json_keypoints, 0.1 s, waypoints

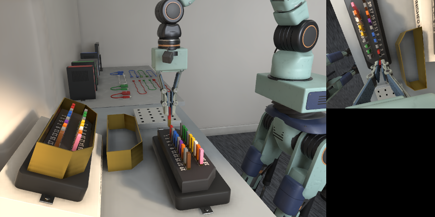R 500 78 147, 0 0 -100, 100 -1 0, 7. Base. Camera 675 810 394, -20 -93 -31, -98 21 -1
{"arm": {"points": [500.1, 78.4, 267.3, 486.7, 78.4, 147.3, 513.4, 78.1, 147.3]}, "base": [0.0, 0.0, 0.000]}

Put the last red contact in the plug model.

{"arm": {"points": [501.3, 87.1, 259.6, 490.9, 87.7, 139.7, 510.9, 87.5, 139.6]}, "base": [-0.5, -0.2, 0.000]}
